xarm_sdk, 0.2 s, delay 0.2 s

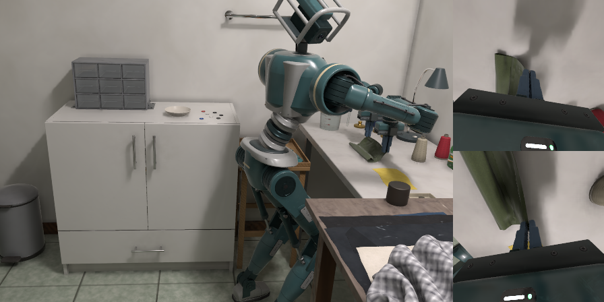R 446 -86 817, 1 0 -100, 95 -30 1, 6. L 501 99 824, 1 0 -100, 95 -30 1, 2. Base. Camera -842 -1400 1416, 36 87 -35, 93 -37 4
right.set_servo_cartesian([445.7, -85.9, 816.6, 179.6, 0.1, 72.5])
right.set_gripper_position(44)
left.set_servo_cartesian([500.8, 99.4, 823.8, 179.7, 0.1, 72.5])
left.set_gripper_position(13)
base.move(0.0, 0.0, 0.0)

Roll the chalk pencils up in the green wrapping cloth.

right.set_servo_cartesian([428.0, -80.3, 828.3, 177.5, 0.4, 72.6])
right.set_gripper_position(25)
left.set_servo_cartesian([480.3, 106.1, 838.1, 177.7, 0.2, 72.5])
left.set_gripper_position(0)
base.move(-0.1, 0.0, 0.0)
